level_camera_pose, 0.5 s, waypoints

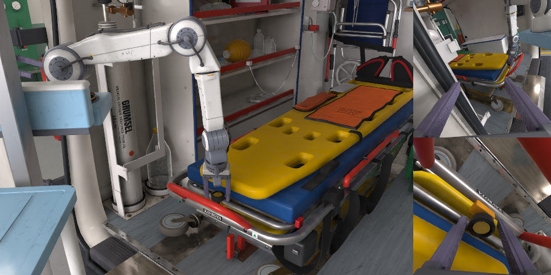R 22 642 1028, 2 96 28, -100 0 9, 55. L -621 271 1310, 97 24 -8, -14 21 -97, 80. Camera 985, -1 39 92, 100 2 0
R506660507502596528400500509055 L345568577597524492486521403080

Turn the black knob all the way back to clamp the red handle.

R505660507520596520430500571055
